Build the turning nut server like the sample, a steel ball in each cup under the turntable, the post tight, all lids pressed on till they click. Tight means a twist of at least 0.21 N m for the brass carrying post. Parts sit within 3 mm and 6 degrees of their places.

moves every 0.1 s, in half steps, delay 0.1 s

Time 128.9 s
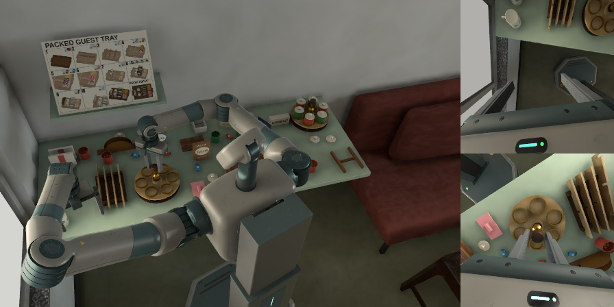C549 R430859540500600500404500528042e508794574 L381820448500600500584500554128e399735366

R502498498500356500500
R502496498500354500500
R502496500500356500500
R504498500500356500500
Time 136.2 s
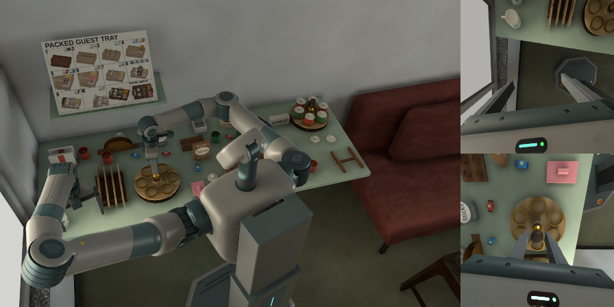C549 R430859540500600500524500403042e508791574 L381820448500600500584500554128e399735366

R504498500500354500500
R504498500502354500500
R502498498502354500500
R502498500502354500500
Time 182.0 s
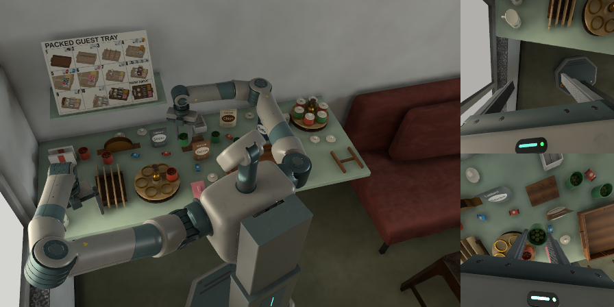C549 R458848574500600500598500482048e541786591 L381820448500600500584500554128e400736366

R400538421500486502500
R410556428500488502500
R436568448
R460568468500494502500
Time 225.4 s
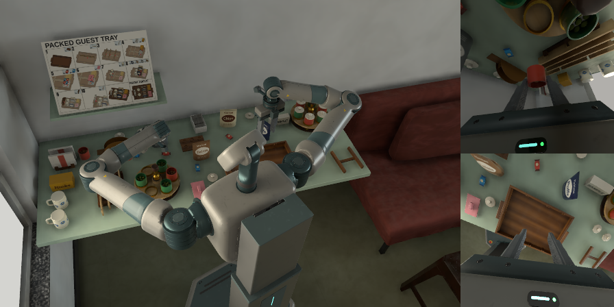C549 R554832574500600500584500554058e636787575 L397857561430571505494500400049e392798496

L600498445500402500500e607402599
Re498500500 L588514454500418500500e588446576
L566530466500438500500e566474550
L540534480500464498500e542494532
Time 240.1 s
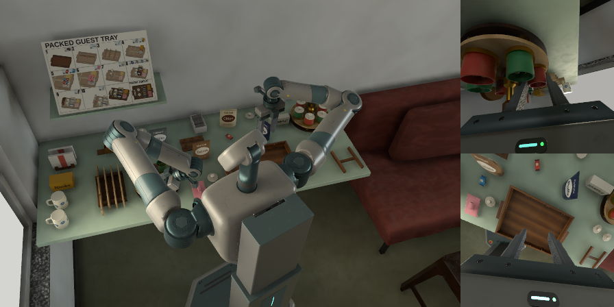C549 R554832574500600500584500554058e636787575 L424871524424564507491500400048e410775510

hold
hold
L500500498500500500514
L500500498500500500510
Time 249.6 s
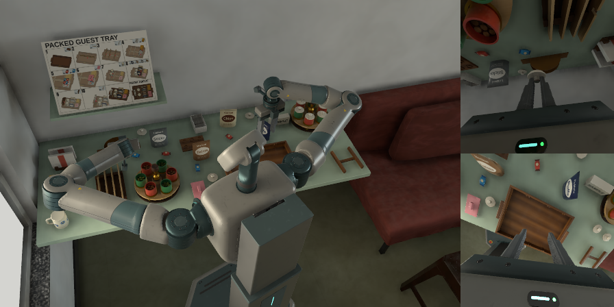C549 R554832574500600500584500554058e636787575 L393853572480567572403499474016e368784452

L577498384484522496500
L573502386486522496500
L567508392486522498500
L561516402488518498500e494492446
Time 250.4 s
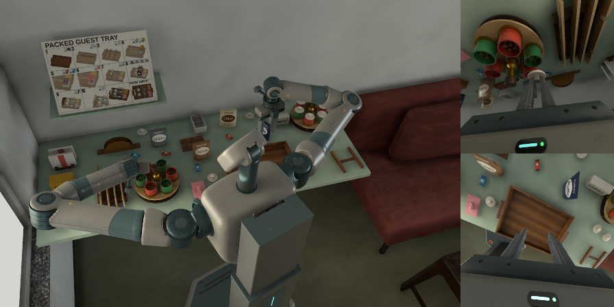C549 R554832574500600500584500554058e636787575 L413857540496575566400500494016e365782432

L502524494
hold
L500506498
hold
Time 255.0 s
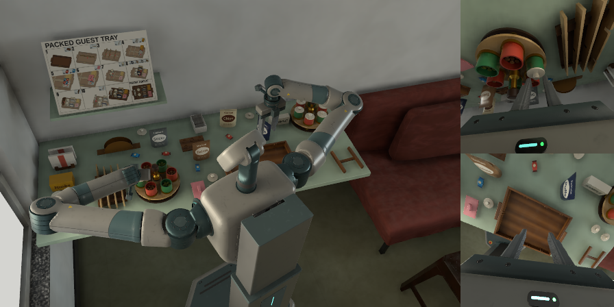C549 R556832578500600500585500552058e637787574 L413861537496575565400500494031e365786430

R563498616502518500500 L568410512484510506500
R567498626502518500500 L596432519474514508503
R567498626502518500500 L622464523468518510500
R565498620502516500500 L632486525464520512500e569408680
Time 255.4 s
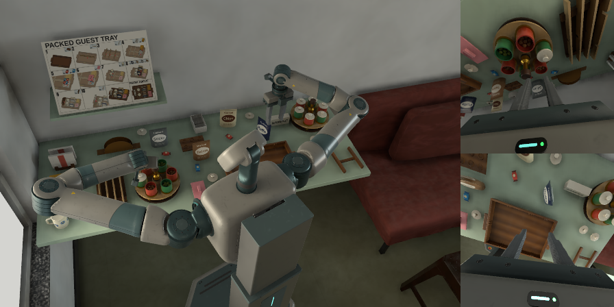C549 R566831596500600500590500544058e642789570 L425847540497581558400496500034e367772440

R553498598502514500500 L638500525464522512500e585424684
R538498572502512498500 L640506523464524510500e595436673
R522496540 L640512523464526508500e603454663
L638518521464526506500e609468651
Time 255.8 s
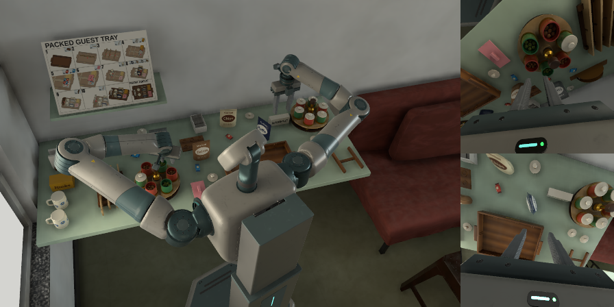C549 R575832613500600499593501537058e643789569 L448847544497592540401491514034e380758470

R502496504504500500500 L636524521466526504500e613486641
L636530521466524502500
L632540521466524502500
L628552521468524500500
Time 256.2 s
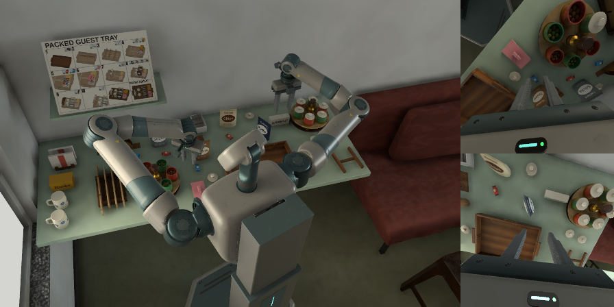C549 R576832614500600500593500536058e643789569 L474853549498598518406492532034e405755499

L616570519470522498500
L600584517476520498500e594576589
L574598512482514498500e574580570
L548600506490510498500
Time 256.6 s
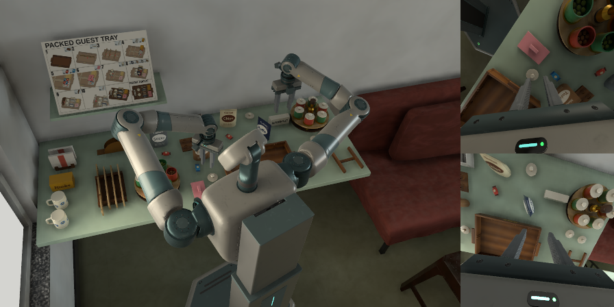C549 R576832614500600501593500536058e643789569 L490864552499600503410498543034e418764512

L524580500
L508554498
L500526498
L500512498
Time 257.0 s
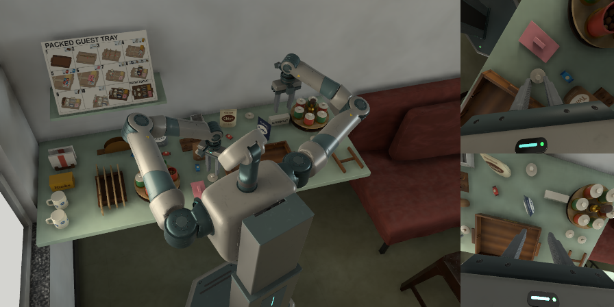C549 R576832614500600501593500536058e643789569 L495877552500600500411500546034e424774519

R500498496 L500504498
L500500498
hold
hold
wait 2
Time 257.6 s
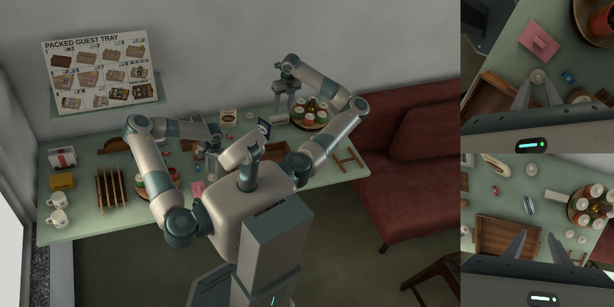C549 R576832614500600501593500536058e643789569 L495878552500600500411500546034e424776519

R498496496
R496496496
R494496496
hold
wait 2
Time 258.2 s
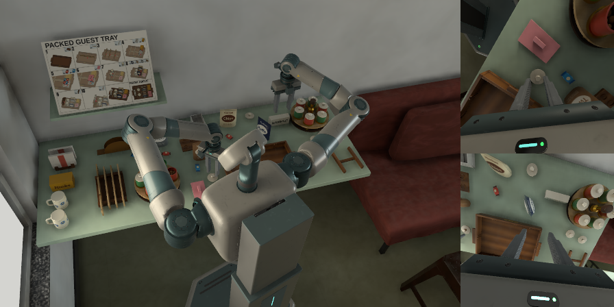C549 R575831614500600501593500536058e643789569 L495878552500600500411500546034e424776519

L498514500
L496530502
L496542500
L498542498
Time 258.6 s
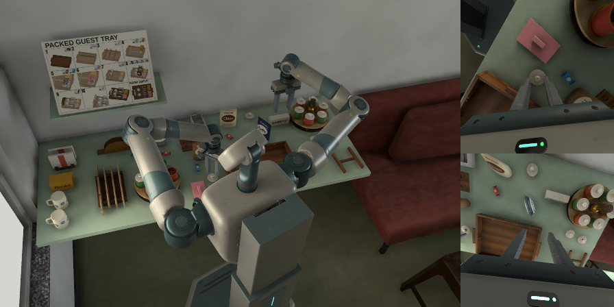C549 R575831614500600501593500536058e643789569 L494881553500600500411500546034e424777519

L500532498
L500518498e510510506
Le508502504
hold
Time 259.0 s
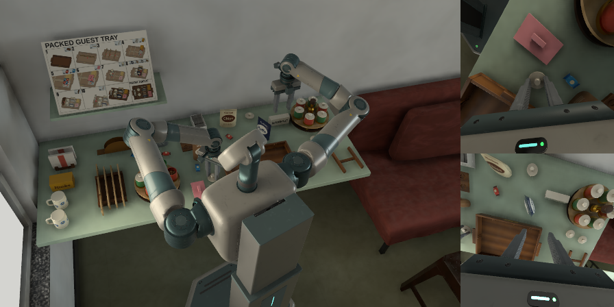C549 R575831614500600501593500536058e643789569 L494886553500600500411500546034e425781520

L500498498500500500500
hold
L498498498500500500474
hold
hold
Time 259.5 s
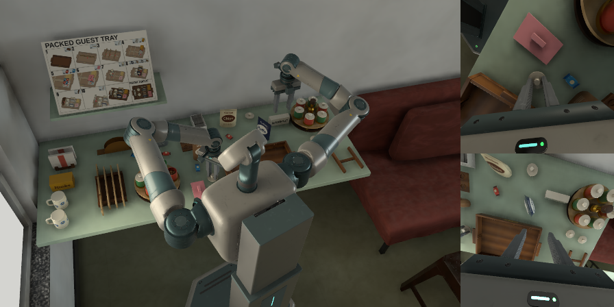C549 R575831614500600501593500536058e643790569 L494886553500600500411500546016e425781520

hold
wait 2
L500478496
L496454494
L482422488500498500500
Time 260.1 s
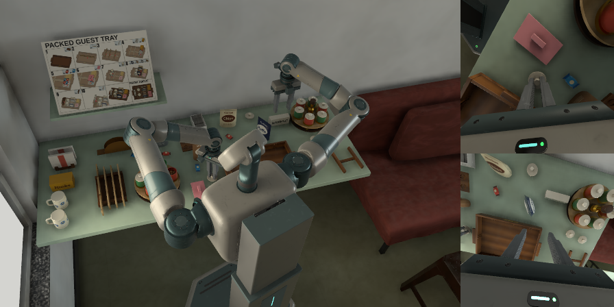C549 R575832614500600501593500536058e643790569 L494885553500600500411500546015e425781520

L462402480500494500500
L436398468500490500500e440428450
L416406458500486500500e426430436
L398424451498484500500e416440424
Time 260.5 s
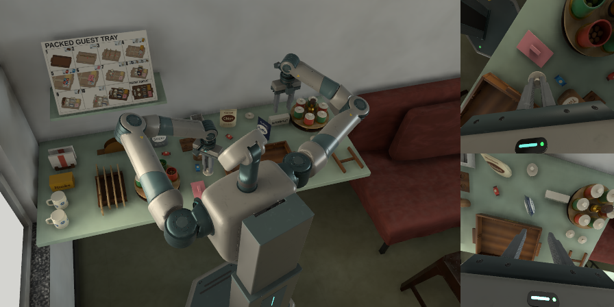C549 R575831614500600501593500536058e643789569 L487870550500600501409500543015e419771515

L390438445498482500500
L384452443498480500500
L380462441498480500500e409476402
L378472439498480502500e411484398
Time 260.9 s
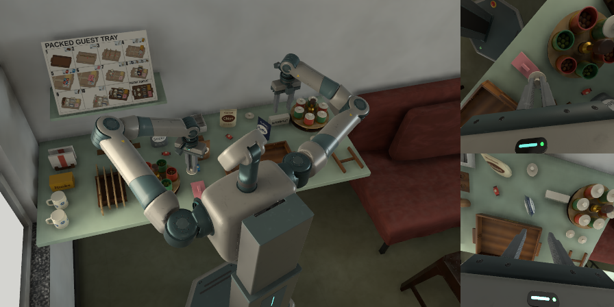C549 R575831614500600501593500536058e643789569 L469860541501600501405501533015e403762501

L376478439498480502500e417486394
L374484439500480502500e419496388
L376488439500480500500e425500384
L378492439500480500500e433504384
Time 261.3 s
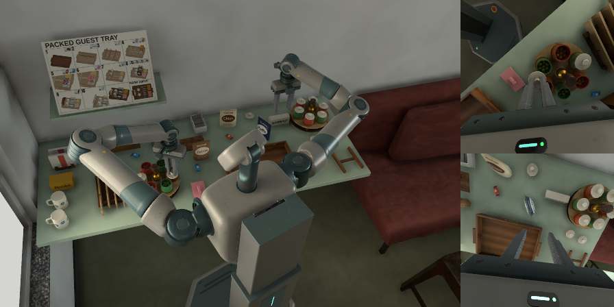C549 R575831614500600501593500536058e643789569 L445856530500600500402500520015e384759477

L384496443500480500500
L404504453498484502500
L430512464498488502500
L460516478
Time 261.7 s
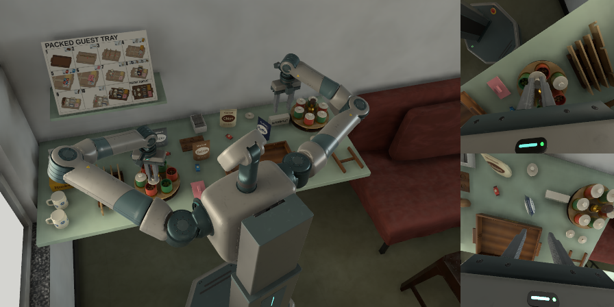C549 R575831614500600501593500536058e643789569 L429856523501600500401501511015e377761463

L482518490
L494518496
L500518498
L500518498
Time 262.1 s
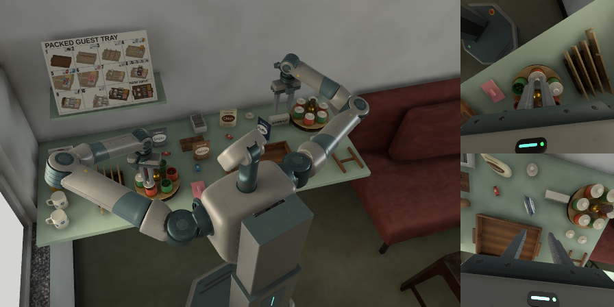C549 R575832614500600501593500536058e643789569 L426859522500600499400500509015e375763460

L500516496
L500512496
L500508496
hold
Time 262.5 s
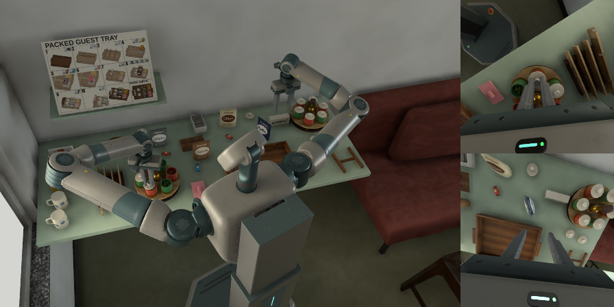C549 R575831614500600501593500536058e643789569 L426862521500600500400500509015e374765460

hold
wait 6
L498500500
L500504502
L500506506
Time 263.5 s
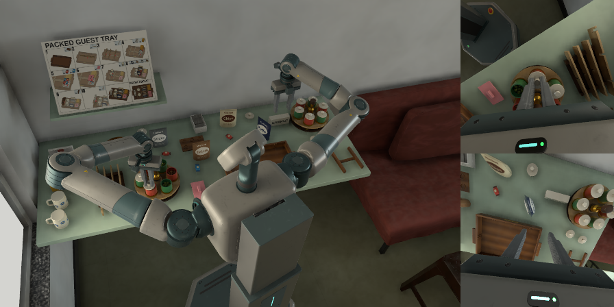C549 R575831614500600501593500536058e643789569 L425863522500600500400500509015e374765460

L502508508
L502508510
L502508508
L500510504e504504512
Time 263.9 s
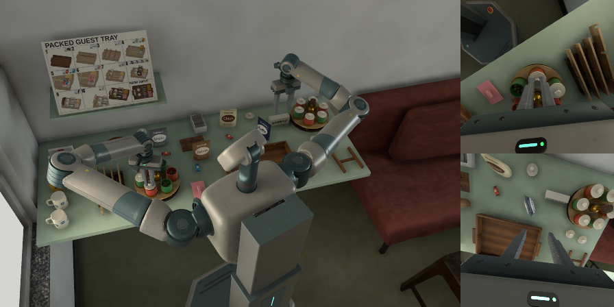C549 R575831614500600501593500536058e643789569 L426864523500600499400500509015e375766462

L500512500e502502508
L500512498502500500500
L500512498
L500514496
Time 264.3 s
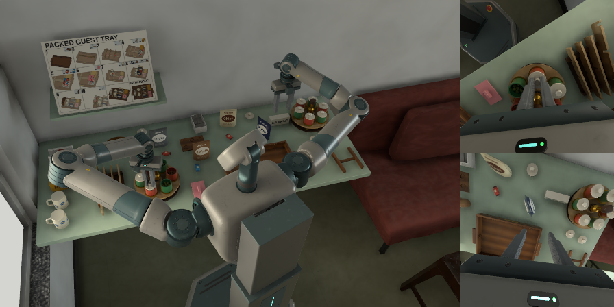C549 R575831614500600501593500536058e643789569 L426866524500600500400500509015e375767463

L500514496
L498516496
L498522496
L498524496
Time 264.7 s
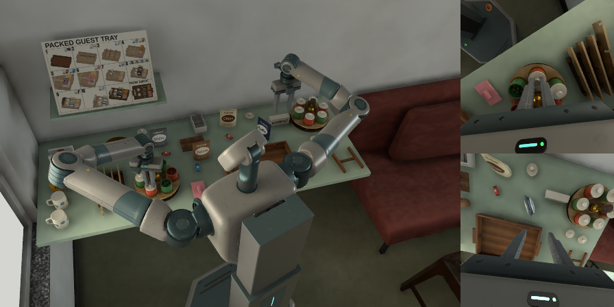C549 R575831614500600501593500536058e643789569 L426867524500600501400500509016e375768463

L498500498
hold
hold
L500500496
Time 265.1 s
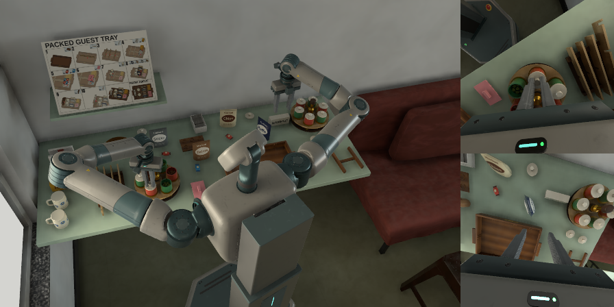C549 R575832614500600500593500536058e643789569 L426867524500600500400500509015e375768463

hold
hold
L500500496500500500515
hold
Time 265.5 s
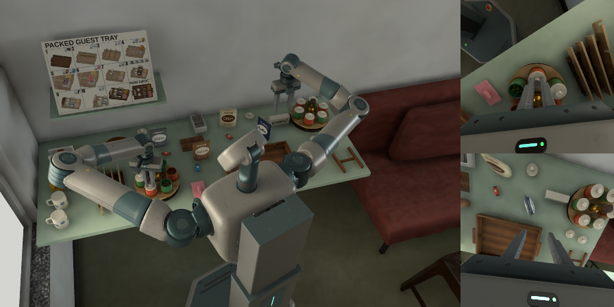C549 R575831614500600501593500536058e643789569 L426867524500600500400500509015e375768463

hold
hold
hold
hold
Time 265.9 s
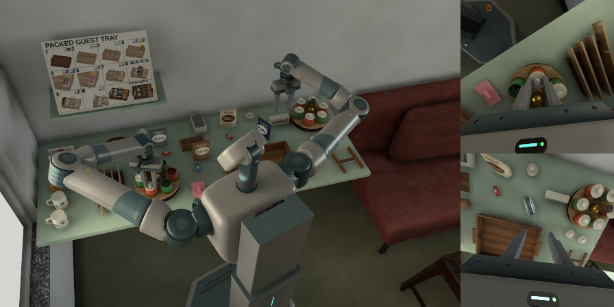C549 R575831614500600501593500536058e643789569 L426867524500600500400500509030e375768463

L498478498500500500504
L498458498500496500500
L492436502500480500500
L486430504500460500500e504460482
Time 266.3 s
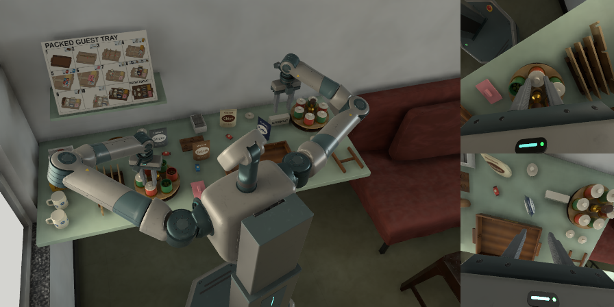C549 R575831614500600501593500536058e643789569 L426863524500600500400500508034e375766463

L476438506502434498500e502464476
L472454506502412498500e502470478
L470470506502398498500e500480482
L472476506502394498500e500482484
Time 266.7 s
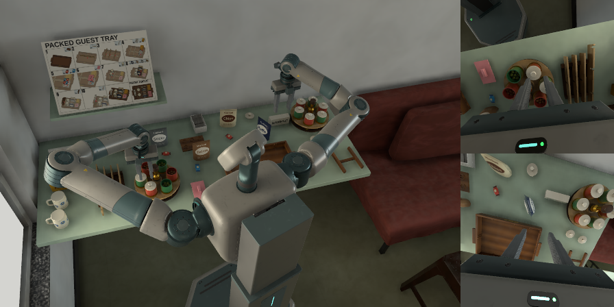C549 R575831614500600501593500536058e643789569 L422853525501600501408501462034e375759458

L472478506502392496500e500484484
L472480506504392496500e500484482
L472484510504392494500e500488484
L474488512504394494500e500490488
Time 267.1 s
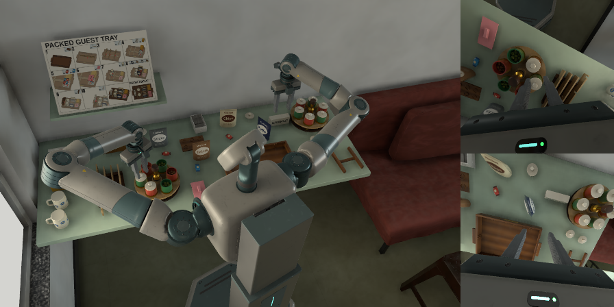C549 R575831614500600501593500536058e643789569 L417850527502600503441503419034e375757455

L476492516506394492500e500494490
L478496518506394490500e498496490
L478498518506392488500e498496490
L480498518506392486500e500494492
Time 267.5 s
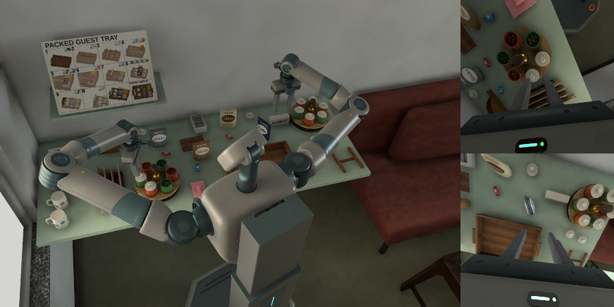C549 R575831614500600501593500536058e643789569 L414849530503600508500508400034e375755453

L480500518506394486500
L482500518506394484500
L482500518504394482500
L484500516504394480500e490522490
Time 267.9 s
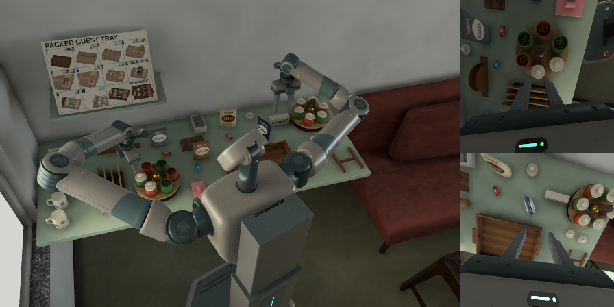C549 R575831614500600501593500536058e643789569 L410849534506599513559508420034e375755451

L486500518502394478500e490522492
L488500520502396478500e492518494
L490498522502396476500e496508498
L492500524504396474500e498502496
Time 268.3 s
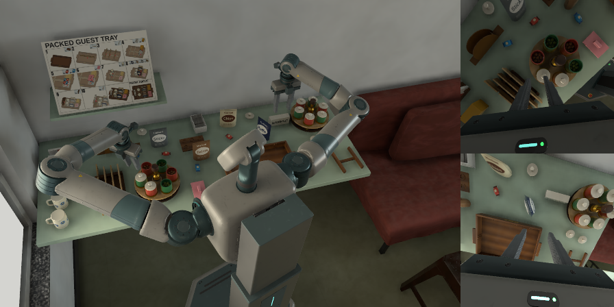C549 R575831614500600501593500536058e643789569 L408850537508598519595498469034e373757449

L496502526504396470500e498502498
L496504528504398468500e494518498
L498504532504398464500e488532494
L498504534504398462500
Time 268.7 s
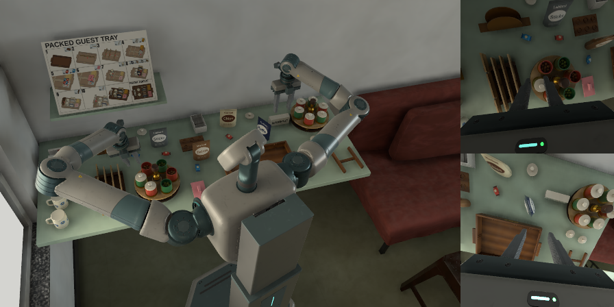C549 R575831614500600501593500536058e643789569 L407850543512596527591479535034e372759448

L498504536504400460500
L498504536504402458500
L498504536504402456500e498512504
L498502538502402454500e500508508
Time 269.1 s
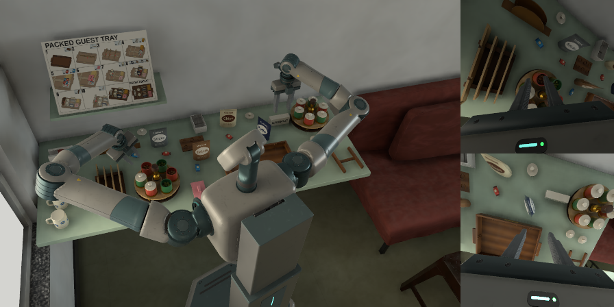C549 R575831614500600501593500536058e643789569 L407851549515592535557463573034e371763448

L496502540500404450500e500508508
L494502542500406448500e498514508
L494504544500408446500e498516512
L496508548500410444500e498518514
